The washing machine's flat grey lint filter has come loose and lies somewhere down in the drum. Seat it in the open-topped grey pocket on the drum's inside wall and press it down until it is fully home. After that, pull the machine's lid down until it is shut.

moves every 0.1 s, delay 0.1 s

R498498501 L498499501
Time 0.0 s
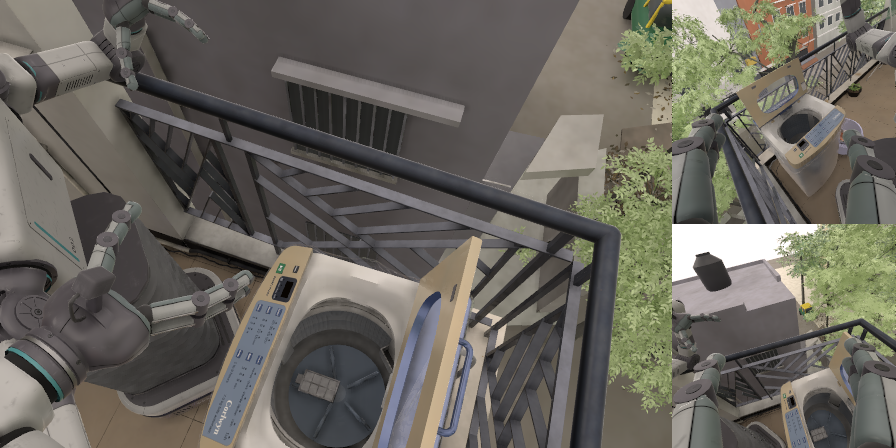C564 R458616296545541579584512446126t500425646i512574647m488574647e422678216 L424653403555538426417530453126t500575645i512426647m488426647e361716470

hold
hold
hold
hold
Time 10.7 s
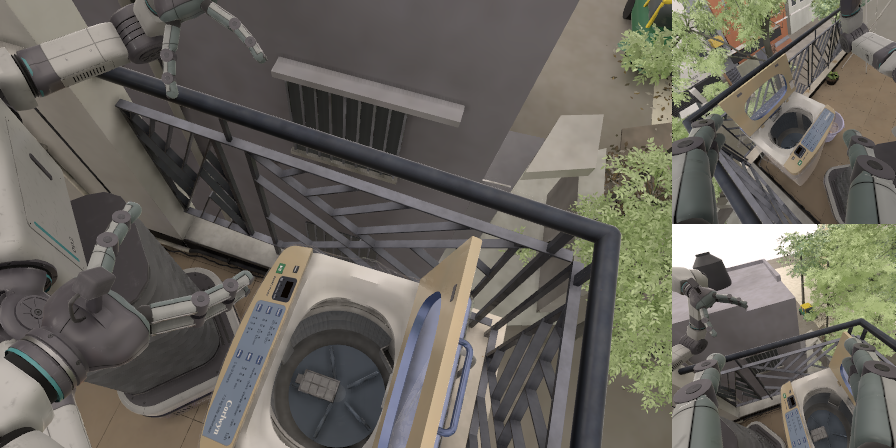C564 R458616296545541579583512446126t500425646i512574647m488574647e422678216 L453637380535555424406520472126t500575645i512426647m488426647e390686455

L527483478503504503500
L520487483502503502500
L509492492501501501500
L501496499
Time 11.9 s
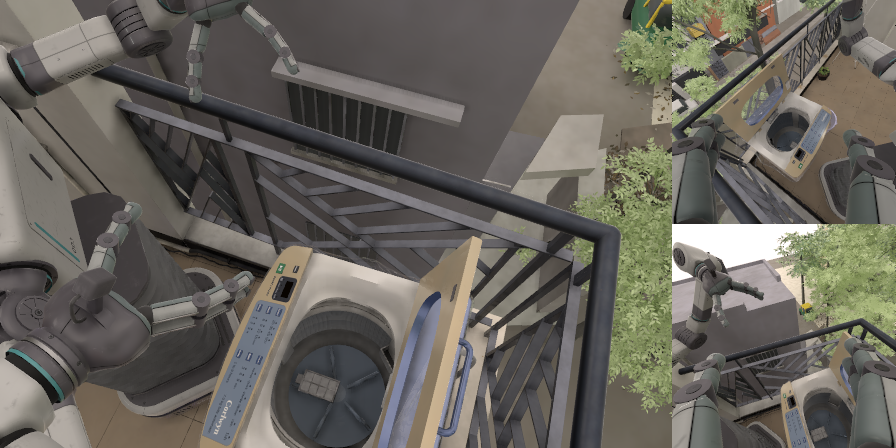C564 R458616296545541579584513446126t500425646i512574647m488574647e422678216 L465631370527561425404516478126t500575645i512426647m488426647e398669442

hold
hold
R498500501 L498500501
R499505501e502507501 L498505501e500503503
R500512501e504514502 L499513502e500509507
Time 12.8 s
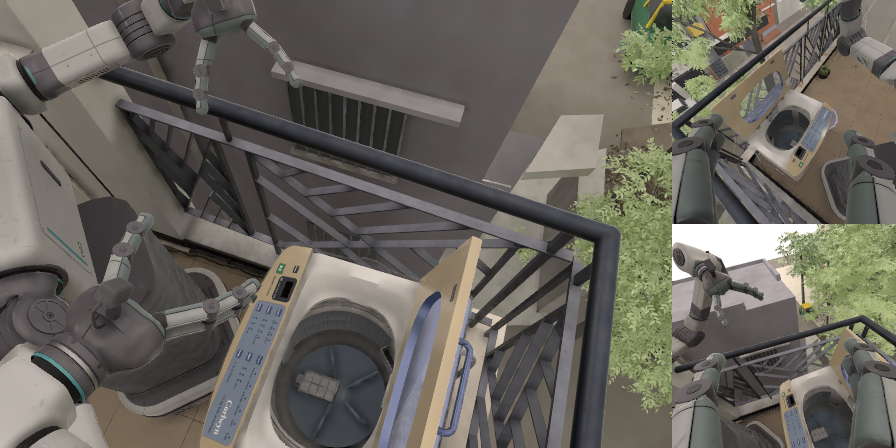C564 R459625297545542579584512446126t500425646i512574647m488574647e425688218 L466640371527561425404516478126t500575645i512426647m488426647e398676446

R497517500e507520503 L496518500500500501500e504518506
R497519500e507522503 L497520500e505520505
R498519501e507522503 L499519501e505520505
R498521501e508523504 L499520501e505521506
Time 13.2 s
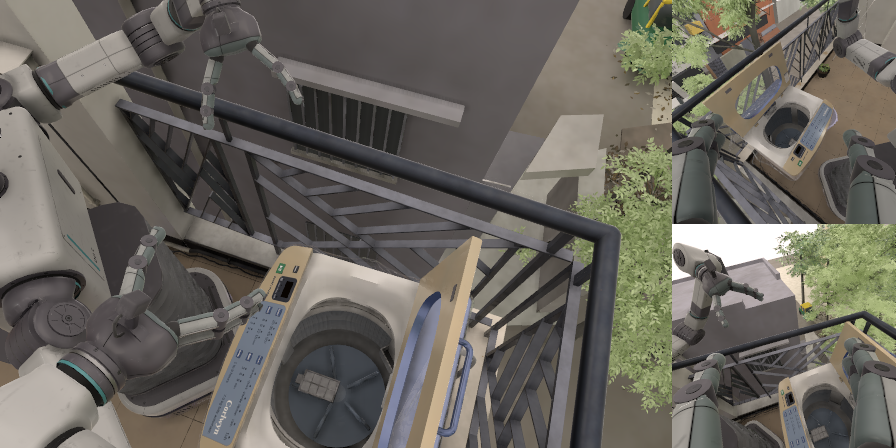C564 R459635297545542579583512446126t500425646i512574647m488574647e429700220 L466650371526561425404515478126t500575645i512426647m488426647e400687450

R498521501e508523504 L497520501e505522506
R497518500e508521504 L496518500e505520506
R495512499e504515501 L496512499500500499500e505515505
R494506499e501509499 L495505499e505509503
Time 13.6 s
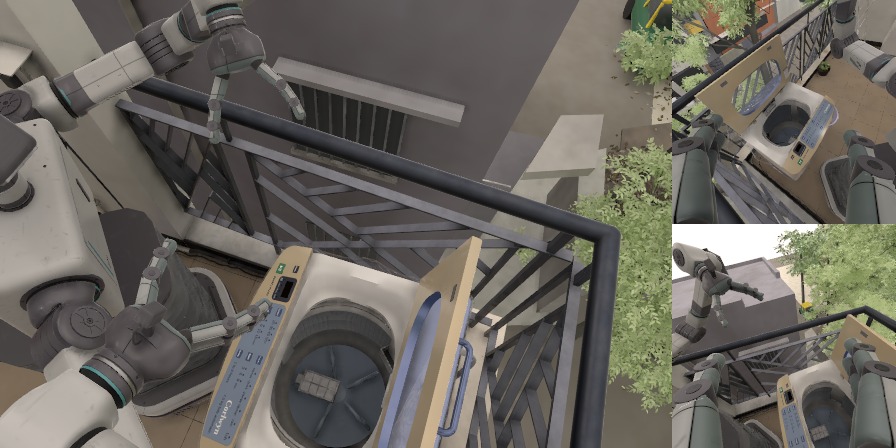C564 R459644297545542579584513446126t500425646i512574647m488574647e432709221 L466659371526561425404515478126t500575645i512426647m488426647e402695453

R495500499 L495498499e502501500
L496497500
hold
L499502501500500500500
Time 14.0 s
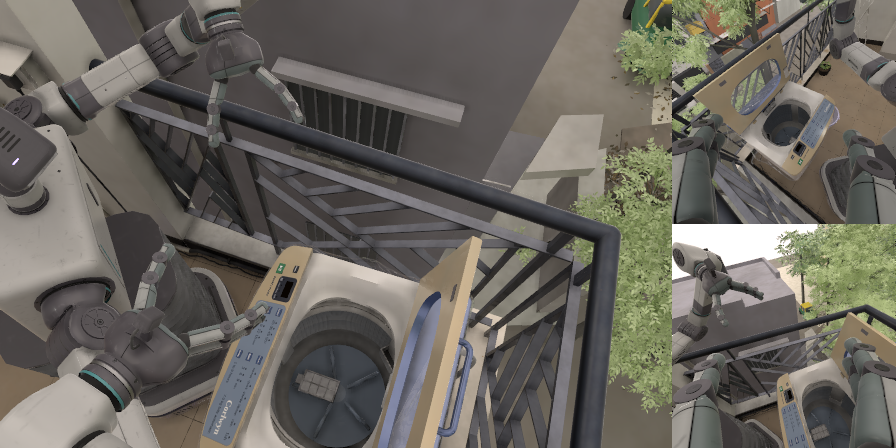C564 R458645296545541579583512446126t500425646i512574647m488574647e432709221 L464659371527561425404516478126t500575645i512426647m488426647e402695453

hold
hold
hold
R500500502
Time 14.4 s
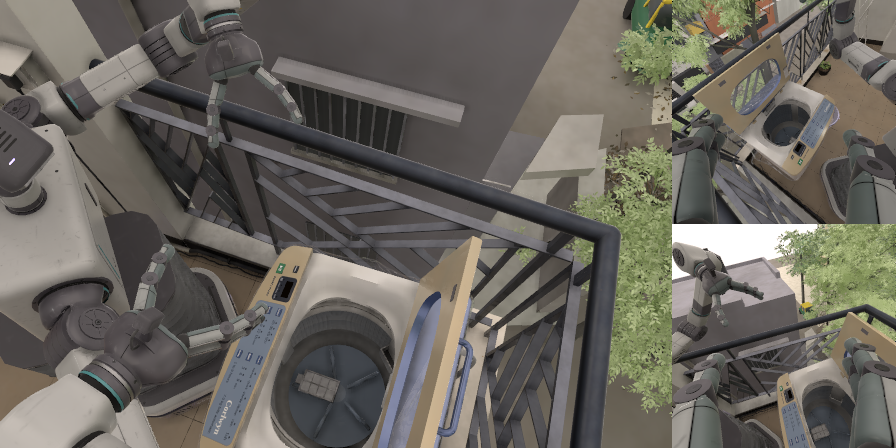C564 R458645296545541579583512446126t500425646i512574647m488574647e432709221 L465660371527561425404515478126t500575645i512426647m488426647e402695453

R501501504500501501500 L497499501
R504502506499501503500
R506504507499501503500
R507505508499501503500e505501503
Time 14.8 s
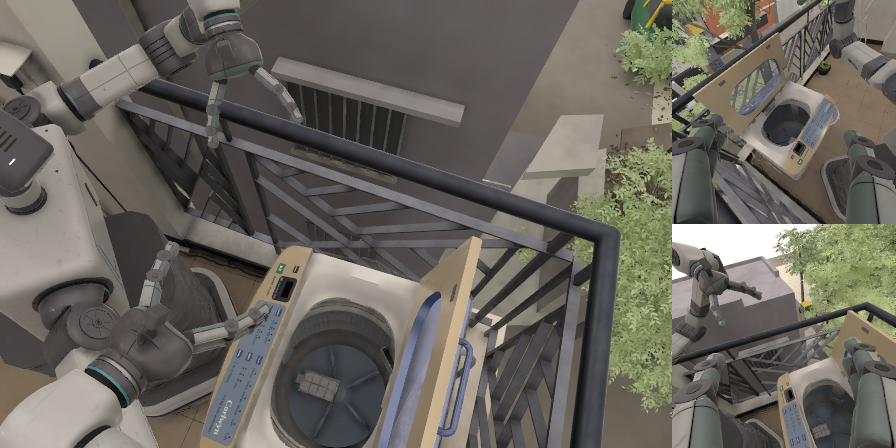C564 R460646297544543579583514446126t500425646i512574647m488574647e432709221 L464660371527561425404516478126t500575645i512426647m488426647e402696454

R509507509499502504500e506500504
R511508511499503505500e503498502
R512510512499503505500e501498501
R512511512498503506500e504499502
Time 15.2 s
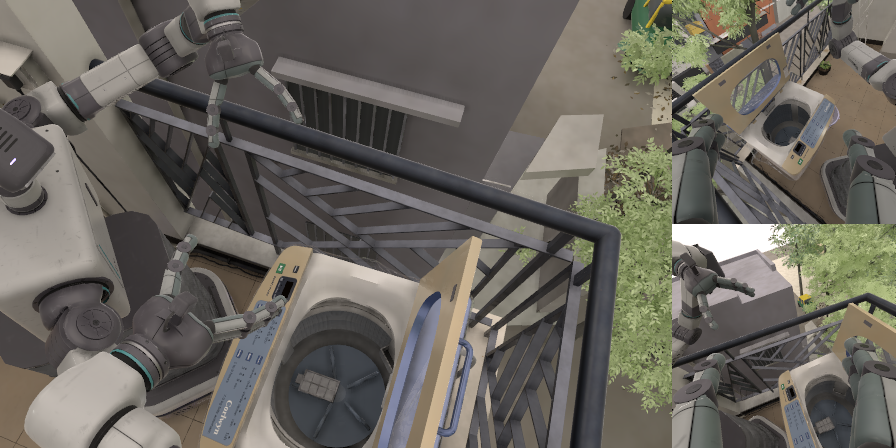C564 R464650301544547577580518443126t500425646i512574647m488574647e433708221 L465660371527561425404515478126t500575645i512426647m488426647e402696454

R514514513498503507500e503499502
R516516514498504507500e502499501
R517518515498504507500e505500503
R516519515497504507500e506500503
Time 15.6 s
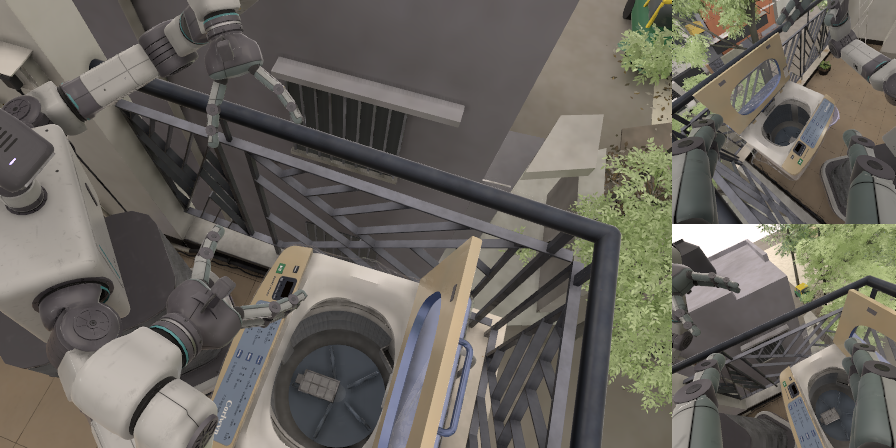C564 R471657306543554573575525438126t500425646i512574647m488574647e433707222 L464660371527561425404516478126t500575645i512426647m488426647e402695453

R517522514497505507500e503498502
R517523514497506508500e503499501
R517525513497506508500e503498502
R517528513497506508500e502497501
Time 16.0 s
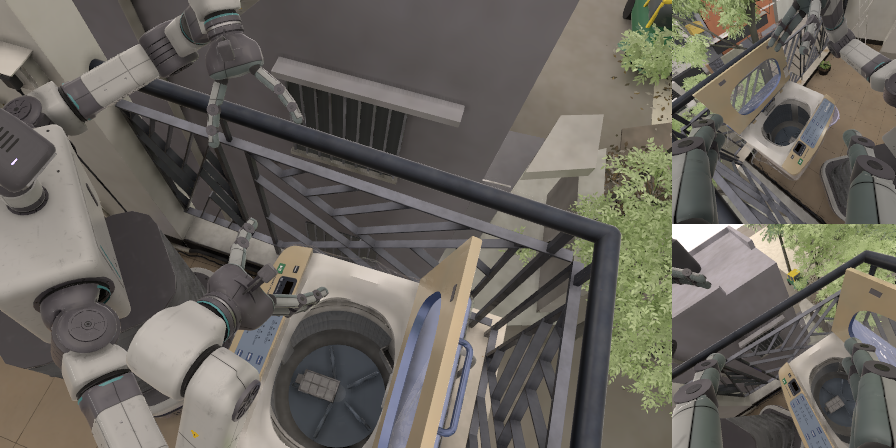C564 R481669313541563566565531431126t500425646i512574647m488574647e435706223 L465660371527561425404516478126t500575645i512426647m488426647e402696453

R517531512496506508500e502498500
R517532510496507508500e503498501
R516533509496507508500e504499502
R515536508496507508500e503498501
